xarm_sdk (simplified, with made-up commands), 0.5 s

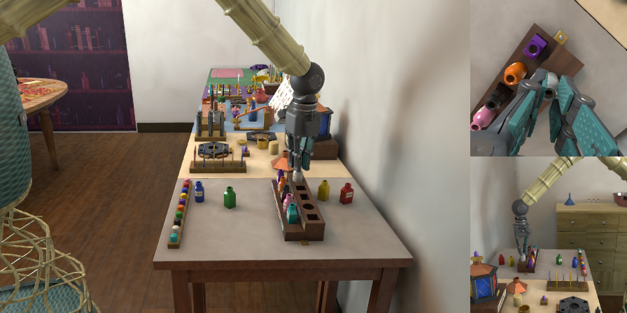R 877 -139 105, -1 0 -100, 100 8 -1, 15. Camera 430 -911 494, 29 87 -39, 95 -32 0
arm.set_servo_cartesian([877.3, -139.0, 105.2, -179.2, -0.3, 94.5])
arm.set_gripper_position(112)

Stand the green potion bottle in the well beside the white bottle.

arm.set_servo_cartesian([877.5, -139.2, 118.3, -179.2, -0.3, 95.0])
arm.set_gripper_position(221)
